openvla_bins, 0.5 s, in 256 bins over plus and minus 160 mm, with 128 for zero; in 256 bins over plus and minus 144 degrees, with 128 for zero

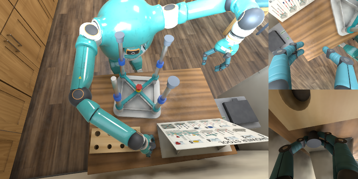R 97 320 700, 40 45 80, 12 -89 44, 21, tips 0 -19 144, 12 19 146, -12 19 146. L 401 -127 645, -11 56 82, -89 -43 17, 51, tips 0 34 145, 12 -33 147, -12 -33 146. Base. Camera 787, 4 -45 -89

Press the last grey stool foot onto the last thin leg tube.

128 121 114 128 128 128 12 128 128 128 128 129 128 128 129 128 128 128 128 128 128 128 103 128 128 128 128 128 128 128 128 128 128 128 128
